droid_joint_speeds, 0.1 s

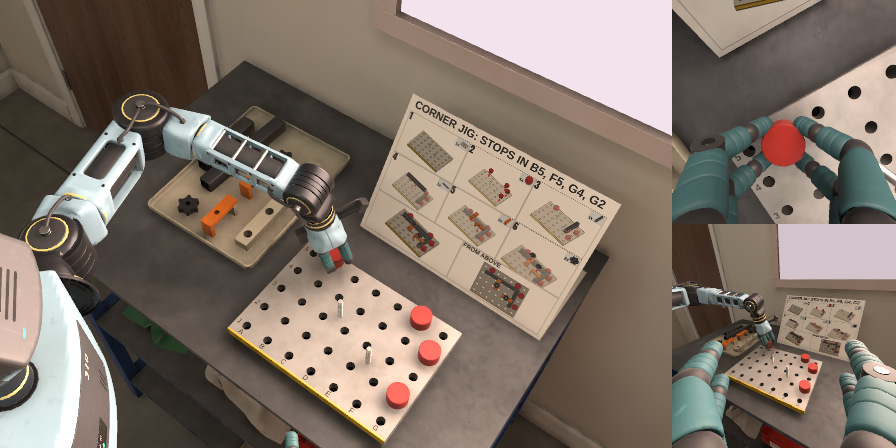R joints 21 36 7 126 -77 72 -117, 439 -128 321, 31 94 -15, 95 -32 -2, 112, tips 19 -66 131, 19 66 131, -19 66 131, -19 -66 131. L joints 91 69 -97 105 -100 76 -38, 501 333 69, 20 3 -98, 24 -97 2, 18, tips 19 16 130, 19 -18 130, -19 -17 131, -19 16 130. Torso joints 682. Base. Camera 382 -401 1192, 10 58 -81, 99 -16 0

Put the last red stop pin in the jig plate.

[0.00, 0.00, 0.00, 0.00, 0.00, 0.00, 0.00, 0.00, 0.000, 0.000, 0.000, 0.000, 0.000, 0.000, 0.000, 0.000, 0.000, 0.000, 0.000, 0.000, -0.04, 0.00, -0.01, -0.04, -0.02, -0.05, -0.02, 0.96, 0.000, 0.000, 0.000, 0.000, 0.000, 0.000, 0.000, 0.000, 0.000, 0.000, 0.000, 0.000, 0.000, 0.000, 0.000, 0.00]
